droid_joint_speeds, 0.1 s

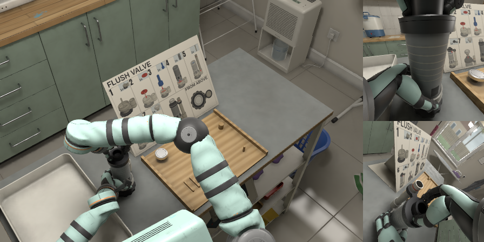R joints 129 40 -106 74 -131 138 -94, 573 -153 191, 2 0 -100, 1 -100 0, 31, tips 13 17 104, 20 60 105, 6 61 105. L joints 76 18 -57 89 47 -72 124, 573 -152 48, 7 -68 -73, -99 -10 0, 63, tips 13 -2 105, 18 -77 105, 3 -77 105. Torso joints 181. Base. Camera -89 132 1129, 51 -42 -75, -63 -78 0

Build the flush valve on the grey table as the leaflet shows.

[0.00, -0.01, -0.01, -0.02, 0.00, 0.00, -0.01, 0.81, 0.006, 0.029, -0.016, 0.002, -0.016, -0.006, -0.009, -0.026, -0.012, 0.00, 0.00, 0.00, -0.01, 0.01, 0.01, -0.01, 0.41, 0.000, 0.000, 0.000, 0.000, 0.000, 0.000, 0.000, 0.000, 0.000, -0.001, 0.000, 0.000, 0.00]
